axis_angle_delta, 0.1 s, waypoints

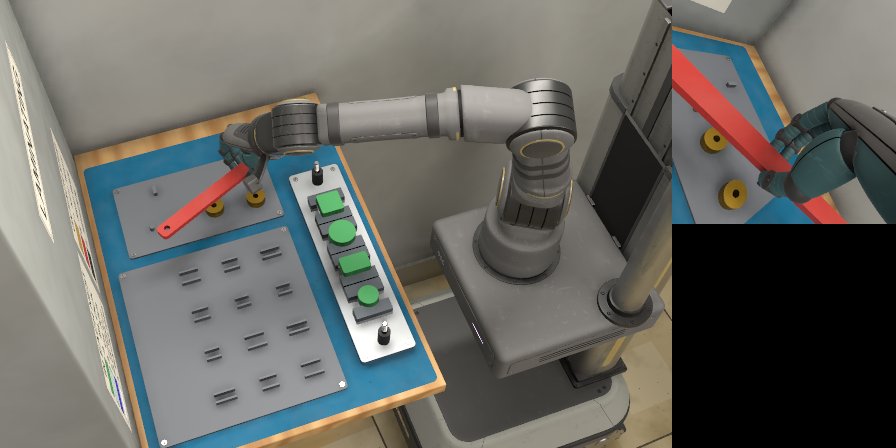R 483 -156 917, 1 -6 -100, 46 -89 6, 17, tips 13 23 104, 20 53 105, 6 53 105. Base. Camera 614 655 1980, -18 -52 -83, -94 33 0

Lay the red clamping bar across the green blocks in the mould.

position: -3.0 3.9 -0.3; rotation: 0.04 0.06 1.00 16.7; gripper: 0.3; thumb: 0.1 1.6 -0.5; index: -0.1 -0.8 -0.3; middle: -0.1 -0.8 -0.4
base: 0.1 0.0 0.0
